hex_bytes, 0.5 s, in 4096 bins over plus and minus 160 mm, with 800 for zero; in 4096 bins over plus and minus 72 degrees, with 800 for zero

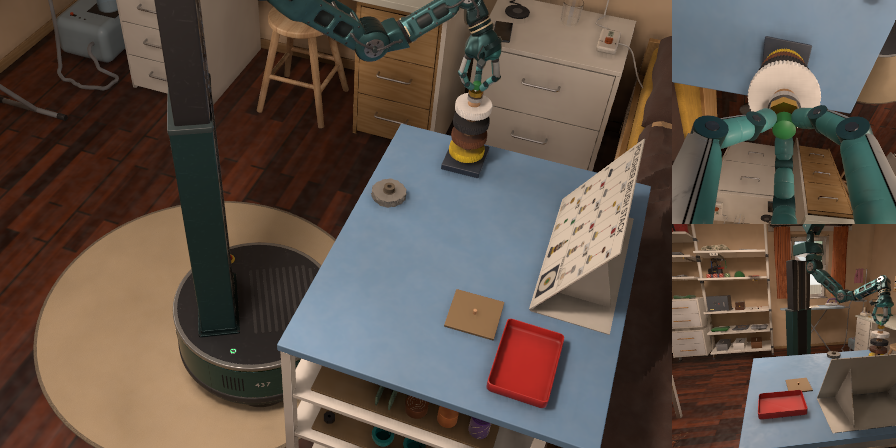R 390 1275 1817, 0 100 0, -76 0 66, 18, tips 0 -17 151, 15 9 152, -16 9 152. Base. Camera 1545, 1 70 71, 100 -1 0

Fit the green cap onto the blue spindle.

7FE7FE76D800800800BA08007498098AD85F80B75B85E80A800800800
